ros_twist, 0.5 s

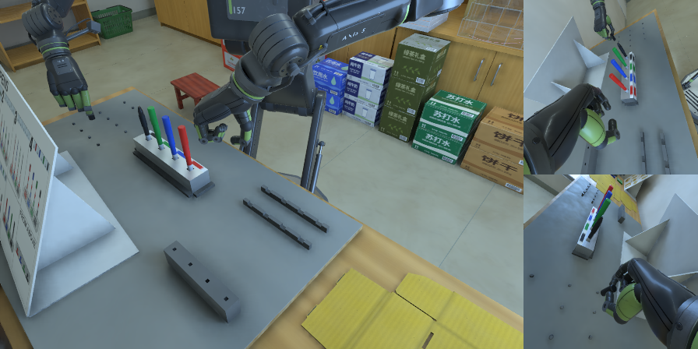R 409 -346 918, 1 1 -100, 65 76 1, 3, tips 18 33 106, 18 58 108, 7 45 63, -10 43 56, -22 42 51. L 521 79 986, -1 0 -100, -3 100 0, 10, tips 17 -29 107, 18 -65 108, 7 -44 74, -10 -40 66, -22 -39 60. Base. Camera 981 314 1361, -71 -26 -66, -32 95 -3

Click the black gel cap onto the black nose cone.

right_twist: {linear: {x: 0.011, y: 0.243, z: 0.152}, angular: {x: 0.05, y: -0.03, z: 0.00}}
right_gripper: {position: 0.000}
right_thumb: {thumb_x: 0.000, thumb_y: 0.000, thumb_z: 0.000}
right_index: {index_x: 0.000, index_y: 0.000, index_z: 0.000}
right_middle: {middle_x: 0.000, middle_y: 0.000, middle_z: 0.000}
right_ring: {ring_x: 0.000, ring_y: 0.000, ring_z: 0.000}
right_little: {little_x: 0.000, little_y: 0.000, little_z: 0.000}
left_twist: {linear: {x: 0.001, y: 0.001, z: 0.000}, angular: {x: 0.00, y: 0.00, z: 0.00}}
left_gripper: {position: 0.010}
left_thumb: {thumb_x: 0.000, thumb_y: 0.000, thumb_z: 0.000}
left_index: {index_x: 0.000, index_y: 0.000, index_z: 0.000}
left_middle: {middle_x: 0.000, middle_y: 0.000, middle_z: 0.000}
left_ring: {ring_x: 0.000, ring_y: 0.000, ring_z: 0.000}
left_little: {little_x: 0.000, little_y: 0.000, little_z: 0.000}
cmd_vel: {linear: {x: 0.000, y: 0.000}, angular: {z: 0.000}}
